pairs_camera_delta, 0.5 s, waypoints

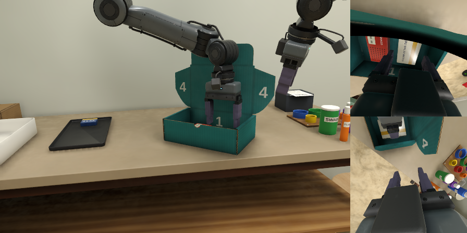R 294 -85 720, -8 82 56, 52 -45 73, 50. L 148 15 836, 4 96 28, 84 12 -53, 78. Base. Camera 317, -4 -96 -28

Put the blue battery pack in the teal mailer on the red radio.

R: position x=+0 y=+0 z=+0 | L: position x=-86 y=-54 z=+26 rotation rx=+0.2 ry=+7.6 rz=+2.6 grip=-11 | base forward=+0 left=+0 turn_left=+0.0
